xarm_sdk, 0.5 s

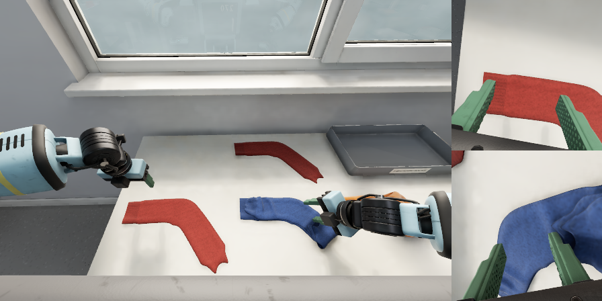R 402 -283 814, 44 27 -86, -73 -44 -51, 50. L 464 280 879, 17 0 -99, 0 -100 0, 70. Base. Head 0 48. Camera 156 0 1379, 67 0 -74, 0 -100 0
right.set_servo_cartesian([402.2, -282.7, 814.0, -149.1, 0.3, -58.6])
right.set_gripper_position(386)
left.set_servo_cartesian([463.7, 280.2, 879.4, -179.8, -9.7, -0.1])
left.set_gripper_position(544)
base.move(0.0, 0.0, 0.0)
head.move(0.0, 48.0)

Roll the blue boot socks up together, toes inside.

right.set_servo_cartesian([391.4, -289.3, 826.5, -155.7, 0.3, -58.6])
right.set_gripper_position(355)
left.set_servo_cartesian([463.7, 280.2, 879.4, -179.9, -9.7, -0.1])
base.move(-0.1, -0.1, 0.0)
head.move(0.0, 47.9)
